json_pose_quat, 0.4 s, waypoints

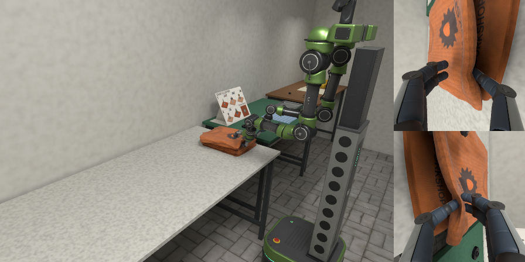R 536 -18 915, 72 34 -61, 64 3 77, 2, tips 0 -8 142, 12 11 145, -12 12 145. L 533 126 900, 75 -27 -61, -64 -3 -77, 41, tips 0 30 145, 12 -29 147, -12 -28 147. Base. Camera -389 1734 1670, 58 -73 -36, -77 -64 3
{"right": {"position": [0.536, -0.018, 0.915], "rotation": [0.189, 0.567, 0.694, 0.402], "gripper": 0.002, "thumb": [0.000, -0.008, 0.142], "index": [0.012, 0.011, 0.145], "middle": [-0.012, 0.012, 0.145]}, "left": {"position": [0.533, 0.126, 0.900], "rotation": [0.207, -0.601, 0.665, -0.393], "gripper": 0.041, "thumb": [0.000, 0.030, 0.145], "index": [0.012, -0.029, 0.147], "middle": [-0.012, -0.028, 0.147]}, "base": [0.000, 0.000, 0.000]}

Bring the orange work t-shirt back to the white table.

{"right": {"position": [0.541, -0.018, 0.927], "rotation": [0.196, 0.563, 0.693, 0.406], "gripper": 0.000, "thumb": [0.000, 0.001, 0.139], "index": [0.012, 0.002, 0.141], "middle": [-0.012, 0.004, 0.142]}, "left": {"position": [0.528, 0.125, 0.903], "rotation": [0.215, -0.596, 0.664, -0.397], "gripper": 0.052, "thumb": [0.000, 0.035, 0.145], "index": [0.012, -0.035, 0.147], "middle": [-0.012, -0.035, 0.147]}}
